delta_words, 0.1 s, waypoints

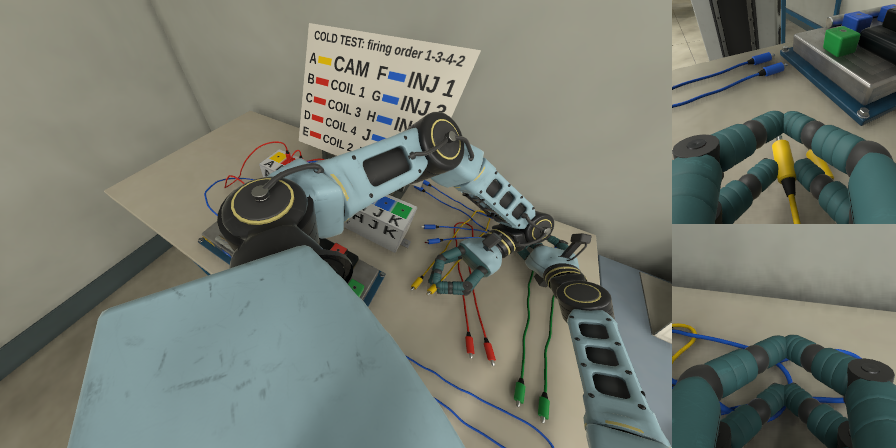R 513 484 325, 31 34 89, 94 0 -33, 0, tips 19 -4 129, 19 5 130, -19 5 130, -19 -4 130. L 222 462 196, -82 38 -43, -47 0 88, 0, tips 19 5 130, 19 -6 130, -19 -11 131, -19 14 131. Base. Head 68 52. Camera 1336, 0 79 61, 100 0 0

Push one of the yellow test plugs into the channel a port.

R down 3 near 1 tipaway 0t500526482i500460466m500462466r500538466 L right 2 up 26 near 1 tipnear 2 ccw 3 tipright 3t500490495i500515492m500518491r500480491 B501500500
